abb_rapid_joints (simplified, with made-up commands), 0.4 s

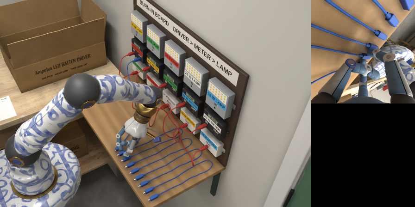R joints 39 36 42 106 -23 76 -166, 392 -60 13, -45 0 -89, -89 0 45, 28, tips 0 28 102, 16 10 146, -16 9 147. Torso joints 526. Base. Camera 25 -831 1053, 40 61 -68, 85 -53 2
MoveAbsJ [39.4,36.0,41.5,106.1,-22.8,75.6,-166.4], v10, fine, tool0;
g_MoveTo 27.9;
Set_thumb [0.0,28.2,102.2];
Set_index [16.2,9.5,146.2];
Set_middle [-16.4,9.4,146.8];
Set_torso [526.3];
Set_base [0.0,0.0,0.0];

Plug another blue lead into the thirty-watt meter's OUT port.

MoveAbsJ [39.4,35.9,41.5,106.2,-22.9,75.5,-166.3], v10, fine, tool0;
g_MoveTo 21.1;
Set_index [10.2,5.5,146.2];
Set_middle [-10.4,5.4,146.8];
